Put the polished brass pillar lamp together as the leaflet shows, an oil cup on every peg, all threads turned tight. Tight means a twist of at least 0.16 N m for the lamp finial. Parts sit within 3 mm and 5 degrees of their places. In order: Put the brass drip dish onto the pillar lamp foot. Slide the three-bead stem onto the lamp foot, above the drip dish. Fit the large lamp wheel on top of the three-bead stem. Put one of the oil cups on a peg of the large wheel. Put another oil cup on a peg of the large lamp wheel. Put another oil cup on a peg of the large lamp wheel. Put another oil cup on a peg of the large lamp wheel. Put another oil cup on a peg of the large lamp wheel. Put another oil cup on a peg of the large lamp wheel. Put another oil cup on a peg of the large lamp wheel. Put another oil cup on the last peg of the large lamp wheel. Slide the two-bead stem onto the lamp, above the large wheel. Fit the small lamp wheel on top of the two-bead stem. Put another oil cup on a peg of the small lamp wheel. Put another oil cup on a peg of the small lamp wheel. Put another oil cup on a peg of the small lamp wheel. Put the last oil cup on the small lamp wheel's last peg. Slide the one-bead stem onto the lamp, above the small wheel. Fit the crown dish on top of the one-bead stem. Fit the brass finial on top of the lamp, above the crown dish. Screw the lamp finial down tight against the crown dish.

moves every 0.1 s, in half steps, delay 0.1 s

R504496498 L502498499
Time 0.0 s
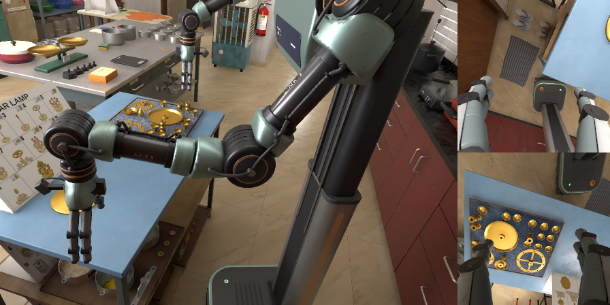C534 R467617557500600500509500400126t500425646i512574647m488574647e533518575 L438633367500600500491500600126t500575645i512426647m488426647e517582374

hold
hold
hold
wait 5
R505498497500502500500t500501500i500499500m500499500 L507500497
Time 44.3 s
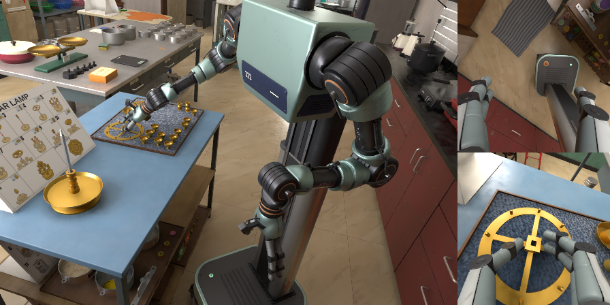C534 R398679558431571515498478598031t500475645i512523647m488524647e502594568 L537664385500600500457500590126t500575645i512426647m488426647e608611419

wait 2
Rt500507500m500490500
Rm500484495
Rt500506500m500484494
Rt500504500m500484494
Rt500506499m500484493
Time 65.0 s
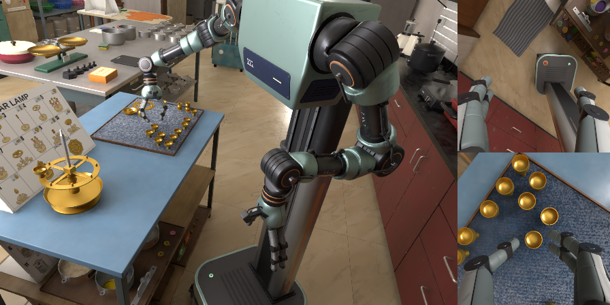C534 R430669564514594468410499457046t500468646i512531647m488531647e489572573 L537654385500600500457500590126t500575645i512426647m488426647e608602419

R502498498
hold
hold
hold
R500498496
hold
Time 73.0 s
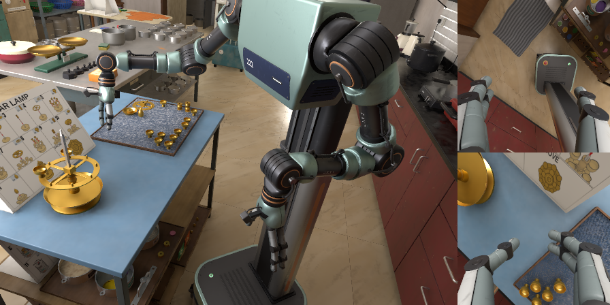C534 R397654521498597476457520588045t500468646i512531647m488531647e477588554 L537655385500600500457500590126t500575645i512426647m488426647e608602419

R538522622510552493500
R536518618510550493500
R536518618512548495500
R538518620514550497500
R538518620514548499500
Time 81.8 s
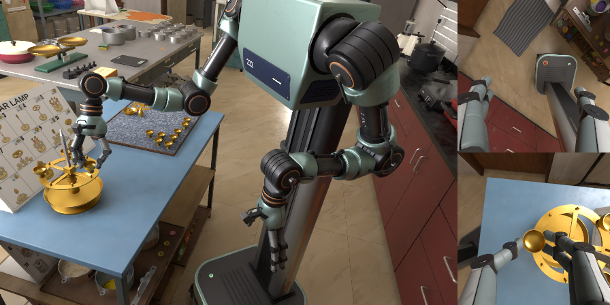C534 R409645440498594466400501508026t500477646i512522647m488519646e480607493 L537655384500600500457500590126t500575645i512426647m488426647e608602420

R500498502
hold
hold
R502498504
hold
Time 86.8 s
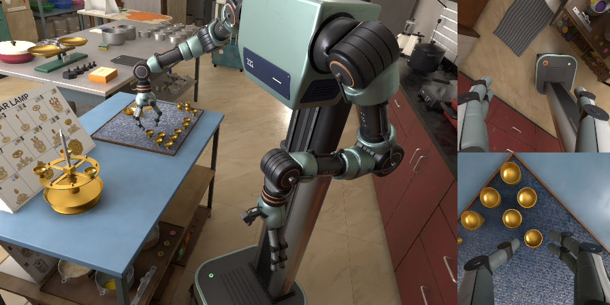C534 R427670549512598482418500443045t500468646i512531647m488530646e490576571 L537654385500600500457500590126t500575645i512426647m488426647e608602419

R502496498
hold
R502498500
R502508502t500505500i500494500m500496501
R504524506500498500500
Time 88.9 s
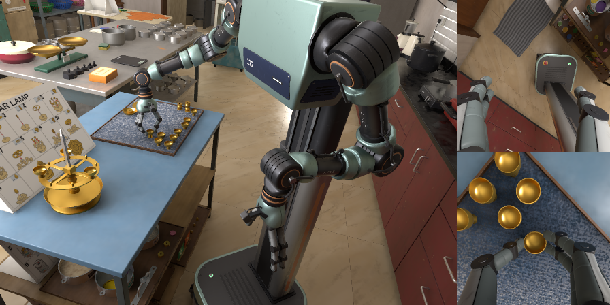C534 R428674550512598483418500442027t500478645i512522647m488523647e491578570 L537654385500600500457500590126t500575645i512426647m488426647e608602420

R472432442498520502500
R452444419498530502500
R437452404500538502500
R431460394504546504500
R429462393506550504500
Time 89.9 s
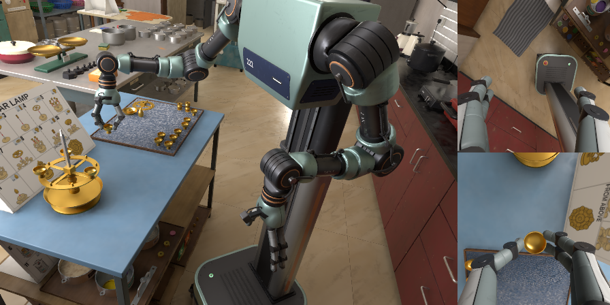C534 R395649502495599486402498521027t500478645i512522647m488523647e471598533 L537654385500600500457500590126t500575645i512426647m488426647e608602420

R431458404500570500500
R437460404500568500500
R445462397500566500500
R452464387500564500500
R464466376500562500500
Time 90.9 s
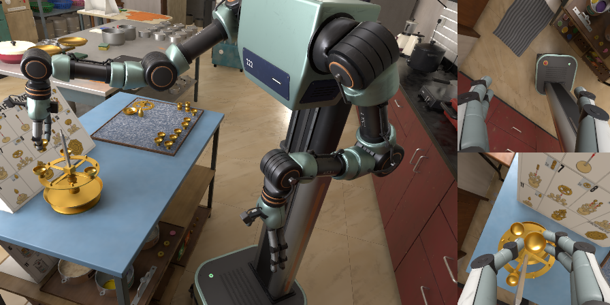C534 R373633439482598496480500598027t500478645i512522647m488523647e455580474 L537655384500600500457500590126t500575645i512426647m488426647e608602420

R556520432500540504500
R554540462500532504500
R533558490500520502500
R516552503
R506526504500502500500
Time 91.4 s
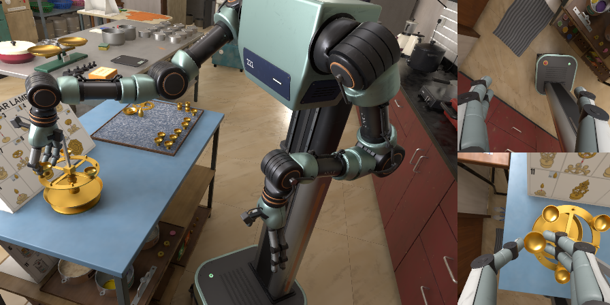C534 R384643425479598502508500600027t500478645i512522647m488523647e463584467 L537655384500600500457500590126t500575645i512426647m488426647e608602420

hold
R502498502
hold
hold
hold
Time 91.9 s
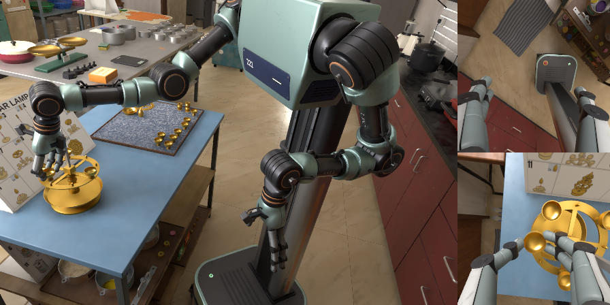C534 R384645426479598502508500600027t500478645i512522647m488523647e463585467 L537655384500600500457500590126t500575645i512426647m488426647e608602420

R502498506
hold
hold
hold
R500504498498500500500
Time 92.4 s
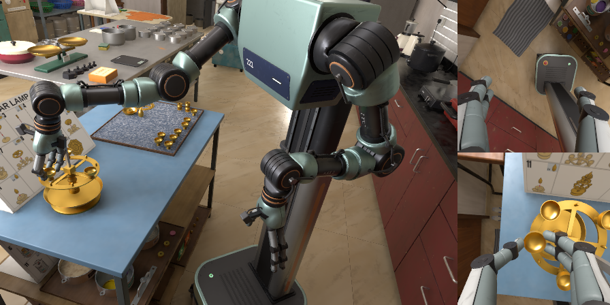C534 R384645426479598502508500600027t500478645i512522647m488523647e464585467 L537655384500600500457500590126t500575645i512426647m488426647e608602420

R498512496496500498500
R498516498496500498500
R500514500
R502512502
R502510502
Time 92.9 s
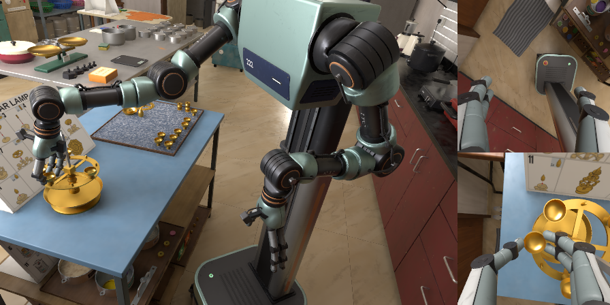C534 R384649425480598500508502600027t500478645i512522647m488523647e462584468 L537655384500600500457500590126t500575645i512426647m488426647e608602420

hold
hold
hold
R502498502t500504499i500496499m500496499
R502498502500496500500t500501500i500499500m500499500
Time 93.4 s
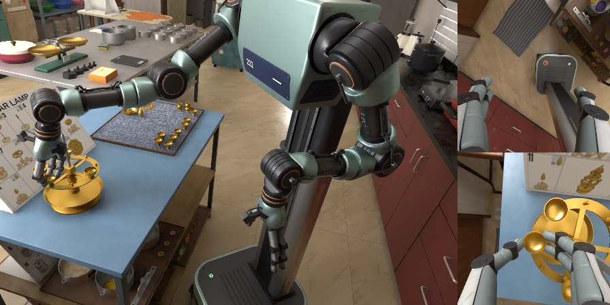C534 R384650425480598500508502600028t500478645i512522647m488523647e462584468 L537655384500600500457500590126t500575645i512426647m488426647e608602420

Rt500499500i500502500m500502500
R502496500500496500500t500498500i500503500m500503500
Rt500496500i500504500m500504500
Rt500492500i500507500m500507500
R502498502m500505500
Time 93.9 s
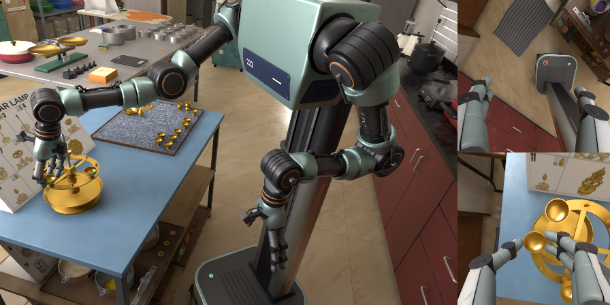C534 R384650425480598499505502600038t500472646i512527647m488528647e462584468 L537655384500600500457500590126t500575645i512426647m488426647e608602420

hold
R502496502
R502488502e500492500 L502488500e498492498
R502472502e500474500 L502472500e498476498
R502456502e500462500 L500458502e498464498
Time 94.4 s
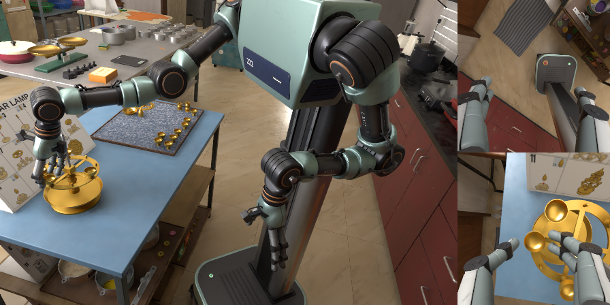C534 R383647425480598499505502600046t500468646i512531647m488531647e462582468 L537652384500600500457500590126t500575645i512426647m488426647e608599419

R502448502e500460500 L502450502e496462500
R502452502e500460500 L502452502e498462500
R502458502e500460500 L502458502e498462498
R502460500e500460500 L500462502e498464498
R502466500e498460500 L500466500e498462498
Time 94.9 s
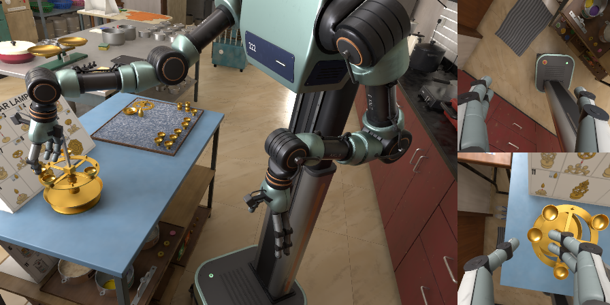C534 R384635425480598499505502600046t500468646i512531647m488531647e463571468 L537639384500600500457500590126t500575645i512426647m488426647e608589419

R502478502e498462500 L502480500e500466500
hold
L502498502
hold
hold
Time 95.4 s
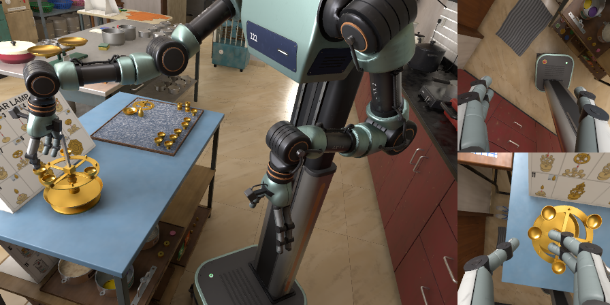C534 R384632425480598500505502600046t500468646i512531647m488531647e462567468 L537637384500600500457500590126t500575645i512426647m488426647e608584420

R500490502
R497458508498498500500
R491424517500494502500
R496410534500486502500
R505408552500478502500
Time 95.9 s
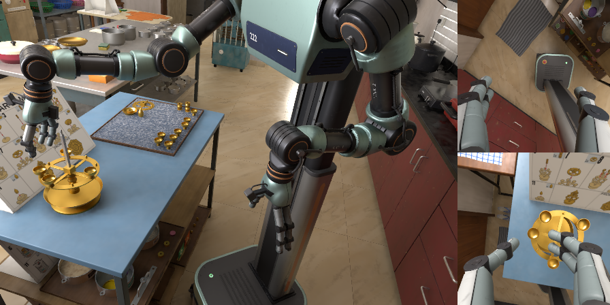C534 R382619429479598498500502600046t500468646i512531647m488531647e463569470 L537637384500600500457500590126t500575645i512426647m488426647e608584420

R519434567500466502500
R529462580500456502500
R542490595500446502500
R553510603500438504500
R559526606498434504500
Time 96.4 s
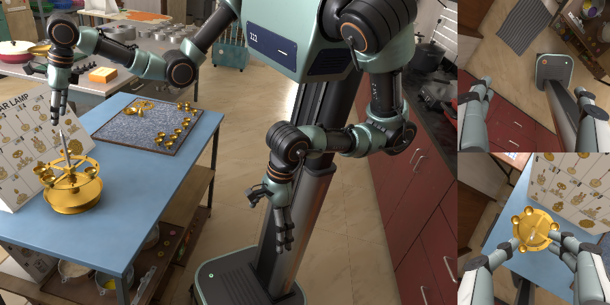C534 R391610451478597488458502591046t500468646i512531647m488531647e470583489 L537637384500600500457500590126t500575645i512426647m488426647e608585419

R564536612498432504500
R563542608498434502500
R563544600498436502500
R561546598496436502500
R558546594494438500500
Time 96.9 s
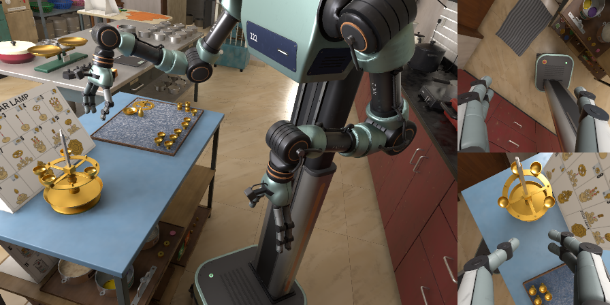C534 R407621479486596475413500549046t500468646i512531647m488531647e482587531 L537637385500600500457500590126t500575645i512426647m488426647e608585419

R561548596494438500500
R560548594496440500500
R554544585496446500500
R549538575496452500500
R547536573496454500500 L502500498
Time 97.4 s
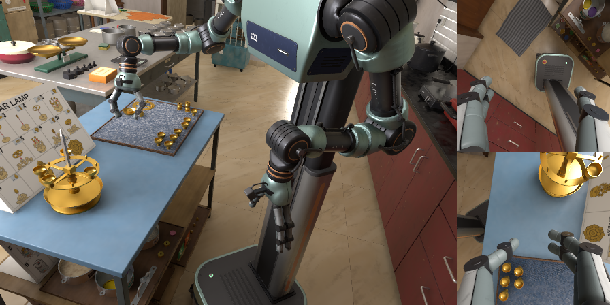C534 R423634503502595468400501497046t500468646i512531647m488531647e490570563 L537637385500600500457500590126t500575645i512426647m488426647e608585419

R547538573496458500500
R554544583498472500500
R563550596500486500500
R567552602500494498500
R565550600
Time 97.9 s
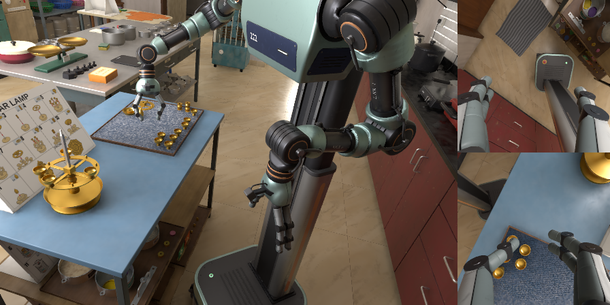C534 R439648528509594467404500474046t500468646i512531647m488531647e493550577 L537637385500600500457500590126t500575645i512426647m488426647e608585419

R567550602500500500500
R567550600
R563550596
R558550588
R540552559
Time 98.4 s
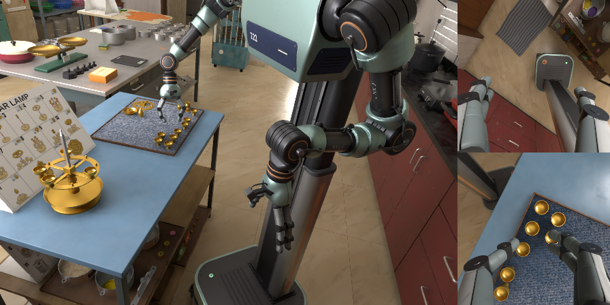C534 R455662555509594467403500474046t500468646i512531647m488531647e499545580 L537637385500600500457500590126t500575645i512426647m488426647e608585419

R518550525
R506532506
R502510498
hold
hold
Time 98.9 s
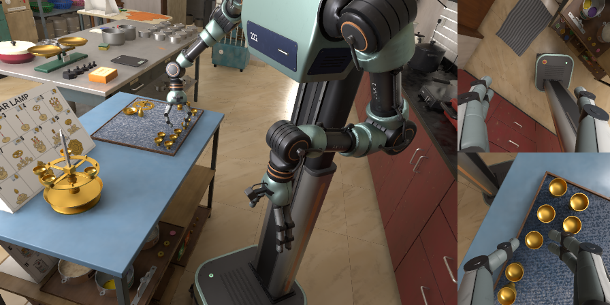C534 R458670558510594467404501474046t500468646i512531647m488531647e504555577 L537637385500600500457500590126t500575645i512426647m488426647e608585419

hold
hold
hold
R500498494
hold
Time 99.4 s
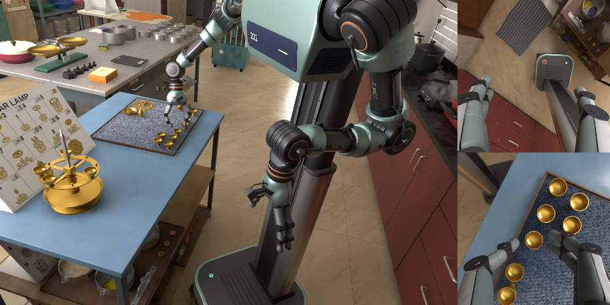C534 R458670558510594467404501474046t500468646i512531647m488531647e504555577 L537637385500600500457500590126t500575645i512426647m488426647e608585419

hold
hold
R504514504t500505500i500495500m500495500
R507532508500500502500
R504536504t500506500i500494500m500495500
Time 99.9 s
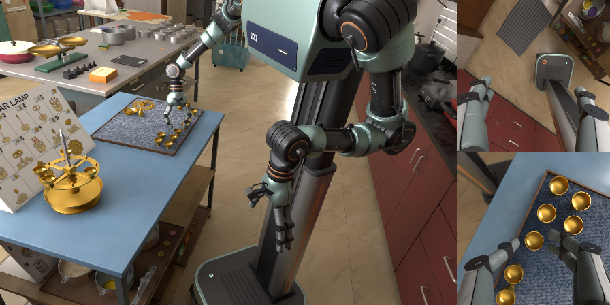C534 R458673559509594467404500474039t500471646i512528647m488528647e506559575 L537637385500600500457500590126t500575645i512426647m488426647e608585419

R502530500t500506500i500494500m500495500
R502516498t500506500i500494500m500495500
R500504498t500506500i500499500m500495500
Rt500500499m500495500
Rt500503499i500497499m500498499
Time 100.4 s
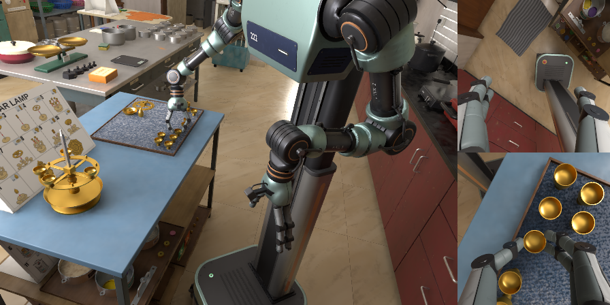C534 R458678559509594467404500474029t500477646i512525647m488522647e507564571 L537637385500600500457500590126t500575645i512426647m488426647e608585419

Rt500506498i500493498m500496498
Rt500508498i500493498
R502498498m500496499
hold
hold
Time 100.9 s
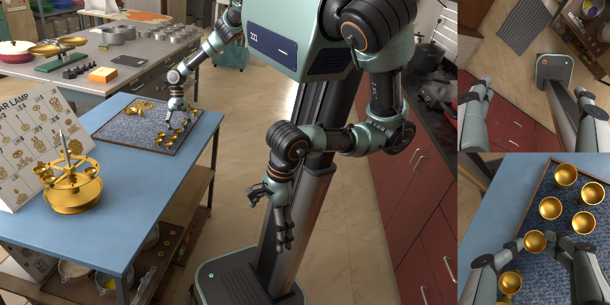C534 R458678559509594467404500474028t500477646i512523647m488522646e507564572 L537637385500600500457500590126t500575645i512426647m488426647e608585419

R500468498m500495499
R497438492
R486440467500498500500t500508498i500493499
R472452438500494500500t500509497i500492498
R458460411500492500500
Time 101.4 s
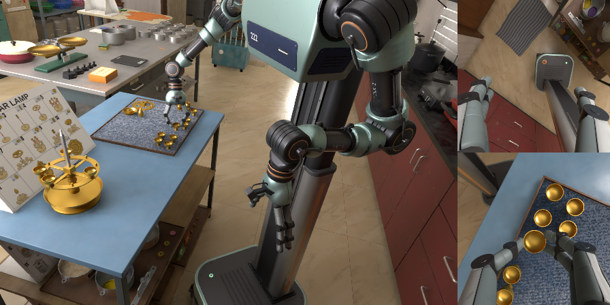C534 R455666552509594467404500472028t500478646i512523647m488522647e503552578 L537637385500600500457500590126t500575645i512426647m488426647e608585419

R447462393500490498500
R444466385500490498500m500494498
R444466387500490500500
R444466387498488502500
R446466389500488500500
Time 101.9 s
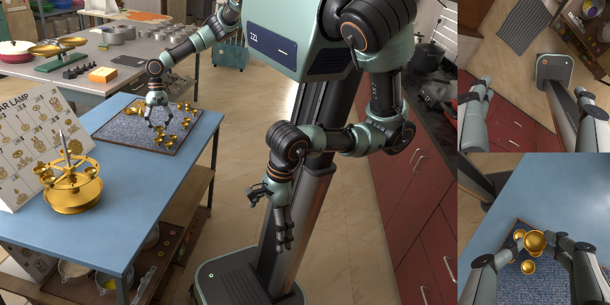C534 R440657523513594468407500462027t500478645i512523647m488521646e499567568 L537637385500600500457500590126t500575645i512426647m488426647e608585419

R446464385500490500500
R444466387500490502500
R446466387500490500500
R444464385500490500500
R446466387500488500500
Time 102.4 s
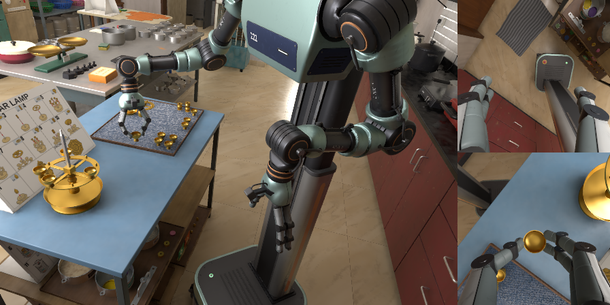C534 R424648491516594470412500453027t500478645i512523647m488521646e488587539 L537637384500600500457500590126t500575645i512426647m488426647e608585420

R446466387500488500500
R446466389500490502500
R449466393500490502500
R453472399500490502500
R462484418500492502500
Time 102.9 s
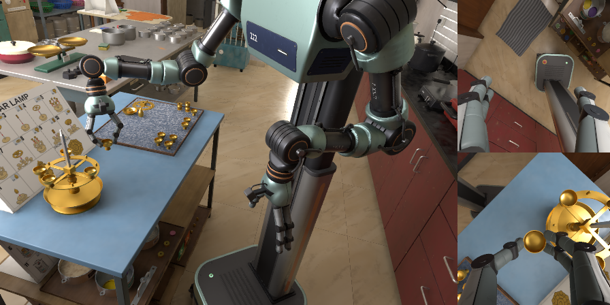C534 R408639459520594472417500444027t500478645i512523647m488521646e473587506 L537637384500600500457500590126t500575645i512426647m488426647e608585420

R479512451
R491536481
R500530496500500500500
hold
hold
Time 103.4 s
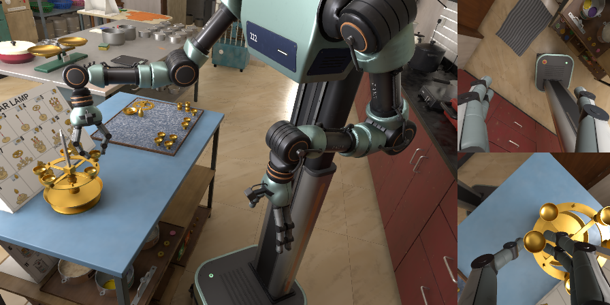C534 R406645455520594472418500443027t500478645i512523647m488521646e469584499 L537637384500600500457500590126t500575645i512426647m488426647e608584420

hold
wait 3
R502498502
hold
hold
R498506502502500498500
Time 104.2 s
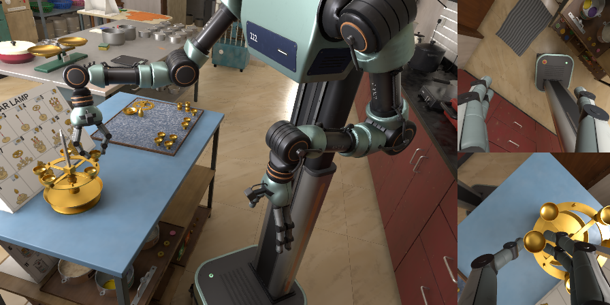C534 R406645455520594472418500443027t500478645i512523647m488521646e469585499 L537637384500600500457500590126t500575645i512426647m488426647e608585420

R496516502502500496500
R498518500500500496500
R500514500
R502512500
R504512502
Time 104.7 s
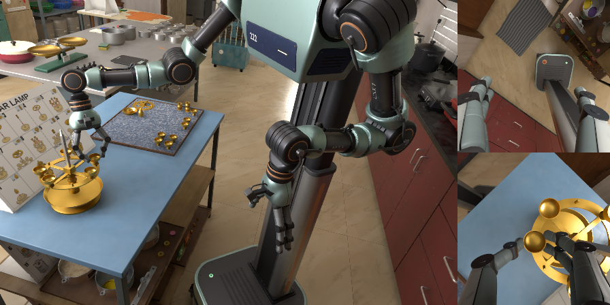C534 R405649455522594473418503443027t500478645i512523647m488521646e467583497 L537637384500600500457500590126t500575645i512426647m488426647e608585420

hold
hold
hold
R502498500500498500500t500508498m500495499
R502498500500496500500t500503499i500497499m500498499
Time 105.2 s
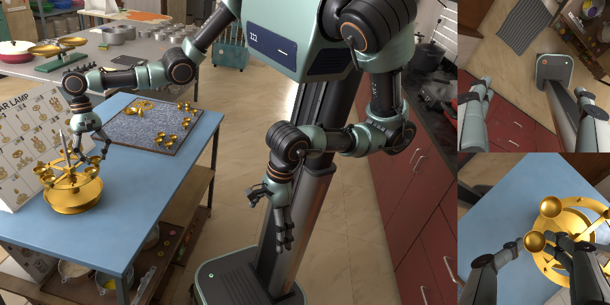C534 R406650455522594473418503443027t500478645i512523647m488521646e467583497 L537637384500600500457500590126t500575645i512426647m488426647e608585420

R502496500500494500500t500499500i500501500m500501500
R502492500t500498500i500502500m500502500
R500470504500502500500t500497500i500503500m500503500
R501450514500506500500t500496500i500504500m500504500
R509462542500508500500t500493500i500506500m500507500
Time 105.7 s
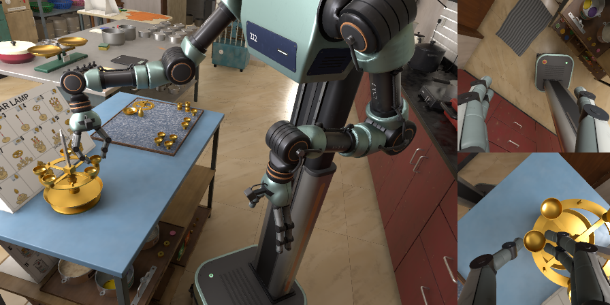C534 R405646455523594473419503442033t500475646i512526647m488524646e467583499 L537637384500600500457500590126t500575645i512426647m488426647e608585420

R517490571500506500500
R527508600500506500500m500504500
R536514616500508500500
R542516621500510500500t500499500
R546516619498508500500
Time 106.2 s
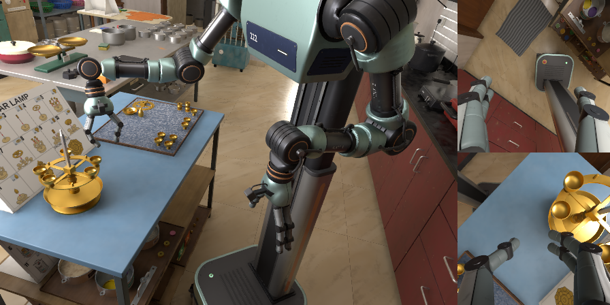C534 R412646480520594472415502448045t500468646i512531647m488530647e477587524 L537637384500600500457500590126t500575645i512426647m488426647e608585419

R548518617498508500500
R548518615500508500500
R548516615500508500500
R550516617500510500500
R552516613500510500500
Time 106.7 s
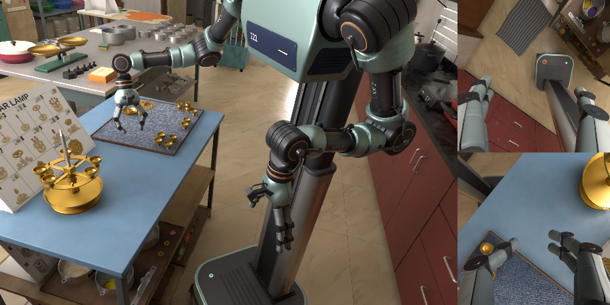C534 R424651512517594470411502455046t500468646i512531647m488531647e489576556 L537637385500600500457500590126t500575645i512426647m488426647e608585419

R554518617500508502500
R554516615500508502500
R556516613500508500500
R558516614500508500500
R558516612500508500500
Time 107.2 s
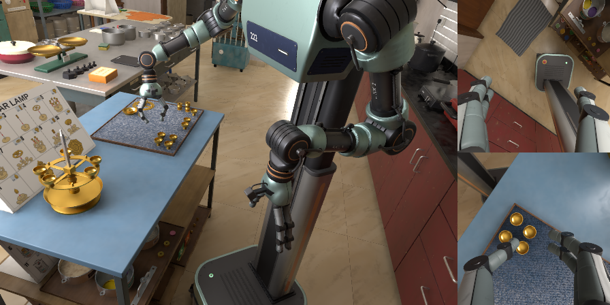C534 R439656544514594469407501462046t500468646i512531647m488531647e495553575 L537637385500600500457500590126t500575645i512426647m488426647e608585419

R560516610500508500500
R559516608500510500500
R561516606500510500500
R563516604500508502500
R562518590500506502500
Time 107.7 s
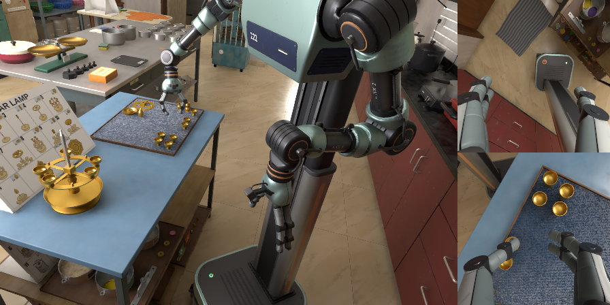C534 R455661575511594467405500470046t500468646i512531647m488531647e499545580 L537637385500600500457500590126t500575645i512426647m488426647e608585419

R555522570500506500500
R537532542
R517538515
R504526500
hold
